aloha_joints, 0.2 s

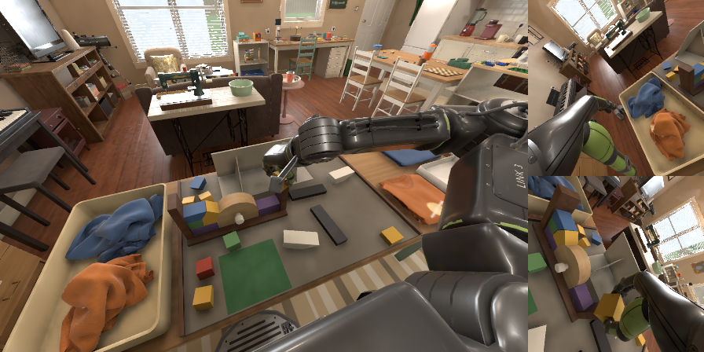R joints 109 59 -101 136 63 -75 50, 414 -193 1023, 12 -26 -96, 90 44 -1, 40, tips 16 17 124, 23 72 126, 7 72 126, -10 42 56, -22 42 51. L joints -11 85 68 120 97 -109 27, 296 415 1196, 0 0 -100, -100 0 0, 96, tips 15 12 123, 23 -106 124, 6 -106 125, -10 -40 66, -21 -39 60. Torso joints 407. Base. Head -20 45. Camera 97 -27 1385, 66 -24 -71, -34 -94 0
[-0.184, 1.483, 1.181, 2.096, 1.698, -1.902, 0.470, 1.00, 0.015, 0.012, 0.123, 0.023, -0.106, 0.124, 0.006, -0.106, 0.125, -0.010, -0.040, 0.066, -0.021, -0.039, 0.060, 1.899, 1.034, -1.754, 2.369, 1.092, -1.308, 0.865, 0.42, 0.016, 0.017, 0.124, 0.023, 0.072, 0.126, 0.007, 0.072, 0.126, -0.010, 0.042, 0.056, -0.022, 0.042, 0.051, 0.407, 0.000, 0.000, 0.000, -0.349, 0.785]

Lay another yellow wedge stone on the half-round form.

[-0.185, 1.480, 1.181, 2.098, 1.697, -1.901, 0.470, 1.00, 0.015, 0.012, 0.123, 0.023, -0.106, 0.124, 0.006, -0.106, 0.125, -0.010, -0.040, 0.066, -0.021, -0.039, 0.060, 1.855, 0.861, -1.736, 2.265, 1.117, -1.283, 1.113, 0.27, 0.017, 0.036, 0.121, 0.023, 0.065, 0.124, 0.006, 0.063, 0.123, -0.010, 0.041, 0.057, -0.021, 0.041, 0.051, 0.408, 0.000, 0.000, 0.000, -0.348, 0.785]
